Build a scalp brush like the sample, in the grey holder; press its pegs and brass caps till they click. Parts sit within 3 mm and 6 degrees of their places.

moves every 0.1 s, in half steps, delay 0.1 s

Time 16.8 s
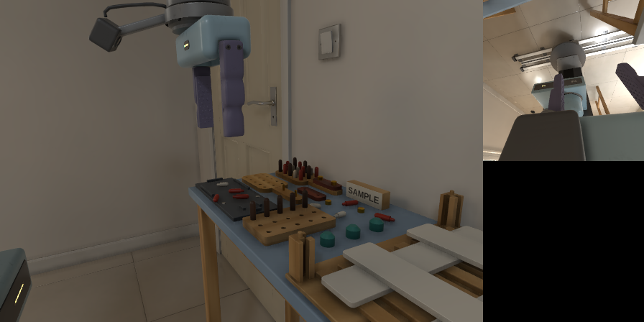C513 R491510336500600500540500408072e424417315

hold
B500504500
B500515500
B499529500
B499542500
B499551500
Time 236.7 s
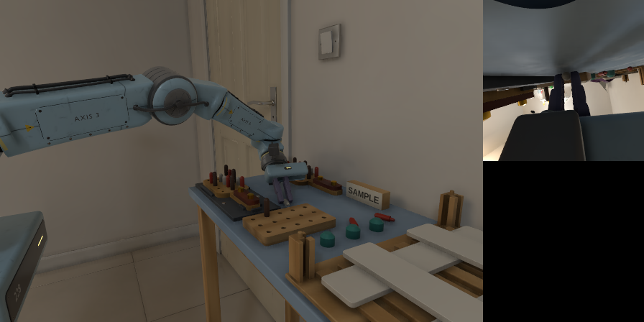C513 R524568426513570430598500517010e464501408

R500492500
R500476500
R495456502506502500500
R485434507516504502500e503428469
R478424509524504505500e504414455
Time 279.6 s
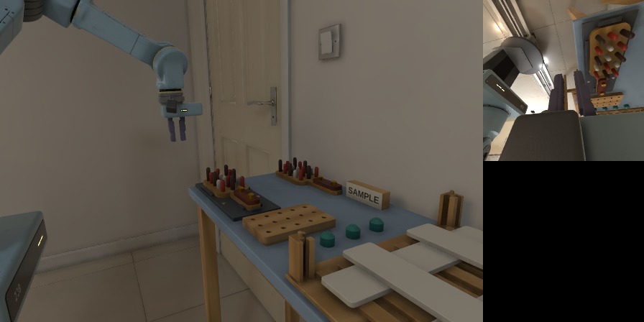C513 R455533456500600500591500542016e389446423

done
